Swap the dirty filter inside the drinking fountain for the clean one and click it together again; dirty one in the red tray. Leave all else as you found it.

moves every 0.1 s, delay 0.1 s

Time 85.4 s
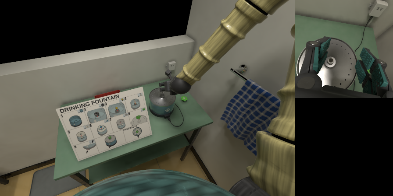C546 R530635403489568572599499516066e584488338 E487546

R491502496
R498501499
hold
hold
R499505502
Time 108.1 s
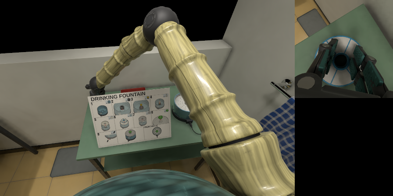C546 R412676412469591528566500575037e511540366 E487546

R519478507500503500500
R531474511500504500500e524474498
R540474512500505500500
R545475513500506500500
R548478511500507499500
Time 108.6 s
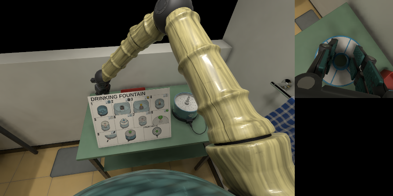C546 R424665416470591530570500571037e521529365 E487546

R549479510499508499500
R550481508499509500500
R552481507500509500500e530473490
R553482506500510499500e526472488
R551482504500510499500e526475488
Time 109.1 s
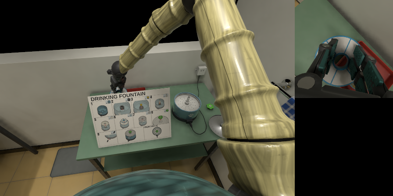C546 R451653421474590534580500560037e538514361 E487546

R551484502500510499500e526476487
R552485500500511499500e526477486
R552484498500511499500e526477485
R552485497499511500500e526478484
R551486496499511500500e526480483
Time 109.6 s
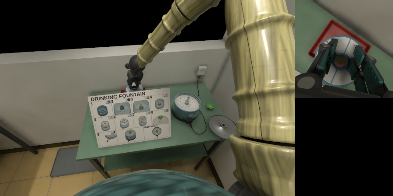C546 R480645421482590539590500543037e553501354 E487546

R550486495500511499500e526481483
R551486493500511499500e527482482
R551487491500511499500
R552488489500511499500
R551488488500510499500
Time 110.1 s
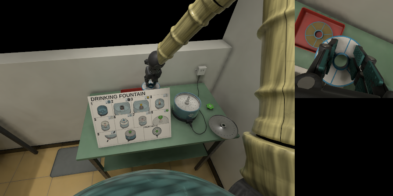C546 R508637418490591541597500524037e568490344 E487546

R551489486500510500500
R551490484500509500500
R551492483499509499500
R550493482499508499500
R549495479500508499500e529491476
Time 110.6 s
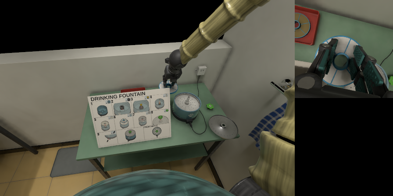C546 R536632410497591542600501506037e586483332 E487546

R549498477500507499500e530493477
R544503477500506499500e532499481
R539509479500505499500e533505485
R525513486
R512514492499502500500
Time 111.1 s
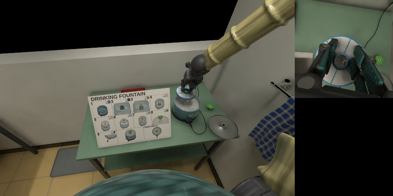C546 R560632398502590543600500494037e605482321 E487546

R504509497
hold
hold
hold
hold
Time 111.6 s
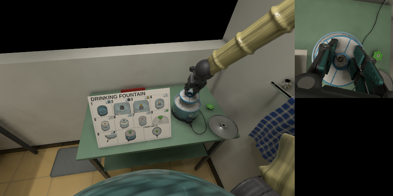C546 R564636396503591542600500492037e609485321 E487546

R498500500
hold
hold
hold
R500506500
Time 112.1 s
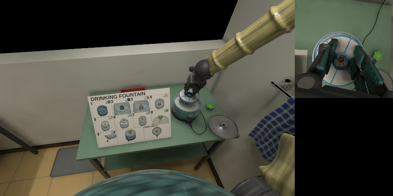C546 R564636396503591542600500493037e609485321 E487546

R500513501
R501522501
R500527500
R499525500
R500519500
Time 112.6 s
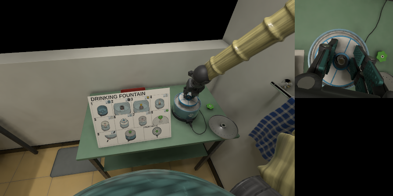C546 R564645396503591542600500492037e613494327 E487546

R500515499501500500500
R500512498
R499507499
hold
hold
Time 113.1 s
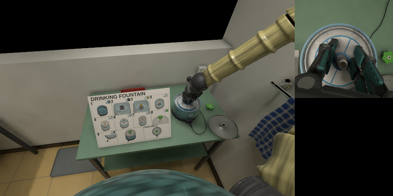C546 R564653396503591542600500492037e618502332 E487546

hold
hold
hold
R500499499
R500499499
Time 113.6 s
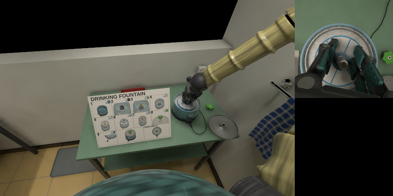C546 R564653396503591542600500492037e618502332 E487546

hold
hold
R500500500500500500529
hold
hold
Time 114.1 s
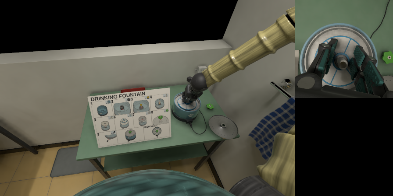C546 R564653396503591542600500492045e618502332 E487546

hold
hold
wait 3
Re487492503
Re472483506
Re464480507
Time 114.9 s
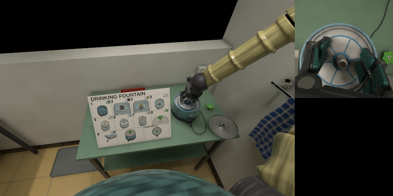C546 R564653396503590543600500492066e616501332 E487546

R499499499e464481506
Re464483505
Re466486505
Re468488505
R499500500e469490505
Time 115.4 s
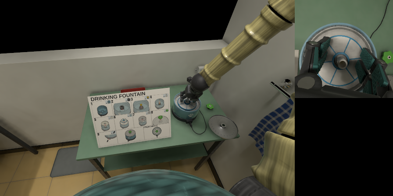C546 R564653396503590543600500492066e598492335 E487546

Re471492504
Re473493503
Re477494503
hold
hold
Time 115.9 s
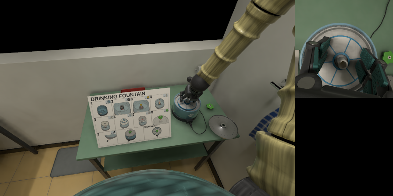C546 R564653396503590543600500492066e584487337 E487546

hold
R500492499
R500483496500502500500
R500473486500504500500
R502469475500507499500
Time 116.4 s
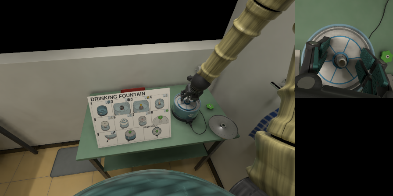C546 R564650395503590543600500491066e581484335 E487546

R508475463500509499500
R515487455500511500500
R524500455500513500500e522494483
R532510459499514500500e529503492
R538516469499515499500e537512499
